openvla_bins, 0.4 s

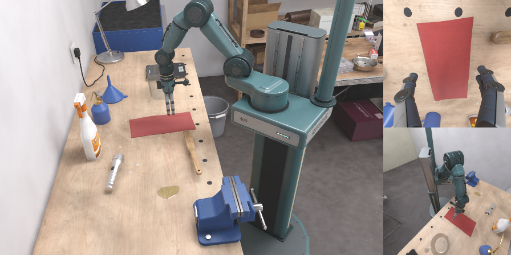R -95 -98 1456, 4 80 59, 15 58 -80, 106, tips 0 -61 123, 10 59 123, -10 59 123. Camera 1765, -4 -80 -60

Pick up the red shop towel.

130 155 148 128 127 127 255 128 128 128 128 128 128 128 128 128
